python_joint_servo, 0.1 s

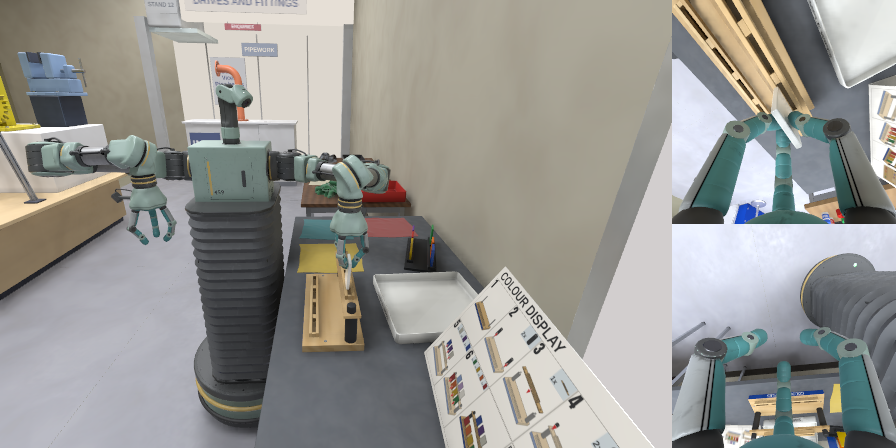R joints 104 39 -87 121 -112 115 83, 401 -149 230, 0 1 -100, -79 61 0, 44, tips 0 -30 146, 26 15 147, -26 15 146. L joints 91 55 -76 84 -139 131 71, 529 393 202, 0 -1 -100, 1 100 -1, 5, tips 0 14 147, 7 -5 145, -7 -5 144. Torso joints 338. Base. Camera 1294 307 617, -93 7 -37, 7 100 1
right.servo_j([1.824, 0.682, -1.523, 2.117, -1.963, 2.002, 1.448])
right.gripper.move(0.044)
right.move_thumb(0.000, -0.030, 0.146)
right.move_index(0.026, 0.015, 0.147)
right.move_middle(-0.026, 0.015, 0.146)
left.servo_j([1.582, 0.960, -1.325, 1.472, -2.419, 2.285, 1.239])
left.gripper.move(0.005)
left.move_thumb(0.000, 0.014, 0.147)
left.move_index(0.007, -0.005, 0.145)
left.move_middle(-0.007, -0.005, 0.144)
torso.move(0.338)
base.move(0.000, 0.000, 0.000)

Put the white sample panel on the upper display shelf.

right.move_index(0.025, 0.015, 0.147)
right.move_middle(-0.027, 0.016, 0.146)
left.servo_j([1.584, 0.959, -1.329, 1.472, -2.423, 2.288, 1.238])
left.gripper.move(0.000)
left.move_thumb(0.000, -0.001, 0.139)
left.move_index(0.004, 0.006, 0.140)
left.move_middle(-0.004, 0.004, 0.141)
